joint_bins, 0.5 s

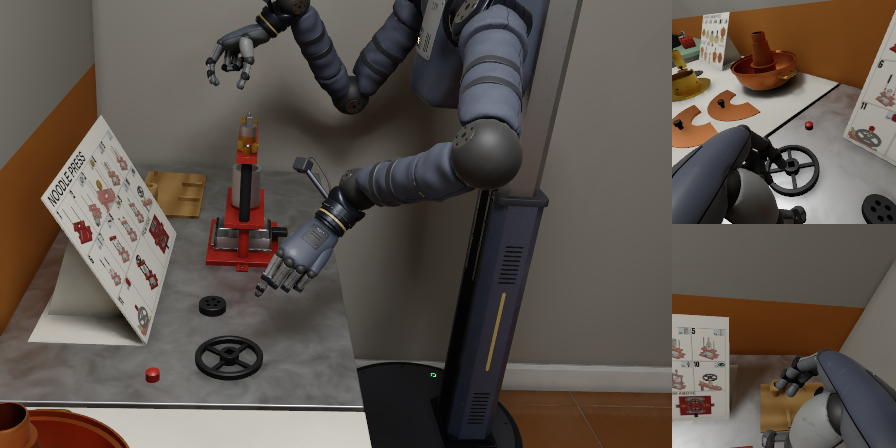R joints 24 18 -18 129 15 -103 62, 509 -142 327, 16 42 -90, 91 -40 -3, 45, tips 15 16 125, 24 77 125, 6 77 125, -10 40 66, -22 39 59. L joints 30 68 -84 122 -8 -78 156, 413 346 114, 46 -15 -87, -43 -90 -7, 29, tips 15 -16 124, 15 -77 126, 6 -43 74, -10 -40 66, -22 -39 60. Torso joints 786. Base. Camera 456 1421 738, -12 -90 -42, -99 9 9

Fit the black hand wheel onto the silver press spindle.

128 128 128 128 128 127 128 122 128 128 128 128 128 128 128 128 128 128 128 128 128 128 128 114 103 151 94 150 99 170 79 128 128 128 128 128 128 128 128 128 128 128 128 128 128 128 127 128 128 128
